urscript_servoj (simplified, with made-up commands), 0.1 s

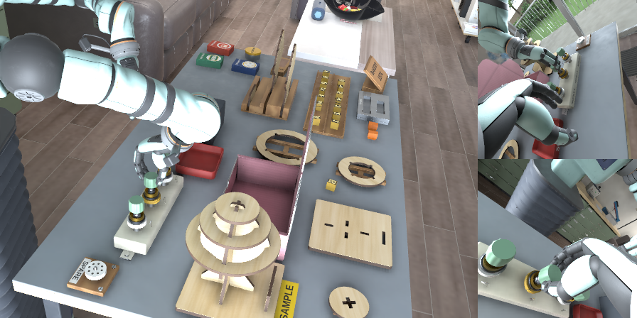R joints 103 26 -127 52 -41 97 21, 504 -86 102, 0 0 -100, -84 54 0, 22, tips 13 21 104, 20 56 105, 5 55 105. L joints 60 59 -53 120 93 -71 30, 432 101 148, 0 0 -100, -51 86 0, 47, tips 13 -9 104, 20 -69 105, 5 -69 105. Torso joints 294. Camera 604 -873 732, 7 81 -58, 99 -2 10
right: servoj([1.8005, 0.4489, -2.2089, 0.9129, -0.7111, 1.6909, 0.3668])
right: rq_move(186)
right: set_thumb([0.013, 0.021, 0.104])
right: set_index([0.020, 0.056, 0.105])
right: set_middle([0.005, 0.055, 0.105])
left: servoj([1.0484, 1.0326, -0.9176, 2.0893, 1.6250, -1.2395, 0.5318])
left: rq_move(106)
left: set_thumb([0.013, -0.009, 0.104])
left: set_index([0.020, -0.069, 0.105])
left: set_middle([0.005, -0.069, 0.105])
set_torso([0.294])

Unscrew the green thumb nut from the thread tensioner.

right: servoj([1.7968, 0.4512, -2.1832, 0.9098, -0.7579, 1.7196, 0.3468])
right: rq_move(189)
right: set_thumb([0.012, 0.021, 0.104])
right: set_middle([0.005, 0.055, 0.106])
left: servoj([1.0532, 1.0352, -0.9157, 2.0925, 1.6295, -1.2424, 0.5358])
left: rq_move(105)
set_torso([0.292])
